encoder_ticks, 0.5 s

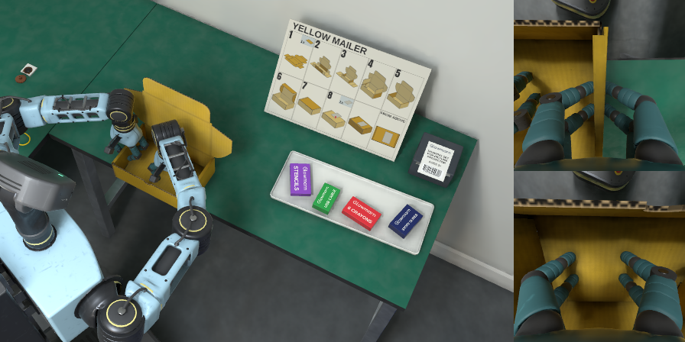R joints 79 -12 -93 55 82 -83 -42, 466 121 17, 0 1 -100, -35 94 1, 60, tips 19 -39 130, 19 36 131, -19 37 131, -19 -40 130. L joints 40 56 -44 114 67 -101 -26, 426 260 33, 0 1 -100, -32 95 1, 6, tips 18 10 128, 19 -11 128, -19 -11 128, -19 10 129. Torso joints 616. Base. Camera -66 -714 1692, 37 35 -86, 74 -68 4
2952,1909,991,2675,2981,1101,1567,60,19,-39,130,19,36,131,-19,37,131,-19,-40,130,2501,2685,1544,3347,2805,897,1749,6,18,10,128,19,-11,128,-19,-11,128,-19,10,129,616,0,0,2048

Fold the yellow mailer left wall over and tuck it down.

2945,1903,985,2664,2977,1107,1563,67,18,-42,131,19,41,131,-19,40,131,-19,-40,131,2506,2684,1546,3344,2810,893,1747,9,18,13,128,19,-13,128,-19,-13,128,-19,12,128,616,0,0,2048
